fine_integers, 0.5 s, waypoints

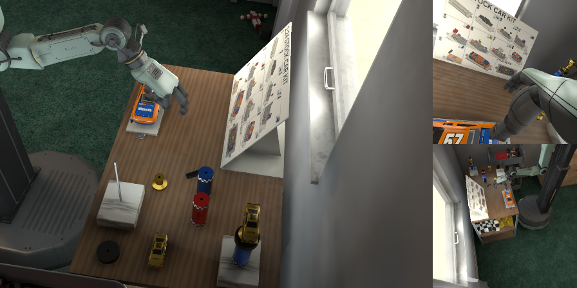R 520 69 895, 3 13 -99, 96 -29 -1, 101, tips 19 -4 148, 30 116 150, 8 116 150, -13 48 80. Camera 760 -844 1850, -5 63 -77, 98 18 9
51959,6923,89464,-24554,-18129,-1590,10085,1907,-352,14841,3048,11638,14969,827,11648,14969,-1334,4800,8005

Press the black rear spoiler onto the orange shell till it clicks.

51956,6961,89459,-24570,-18158,-1586,8222,1979,-1173,14790,2167,12432,14918,668,5547,10521,-1337,4836,7961
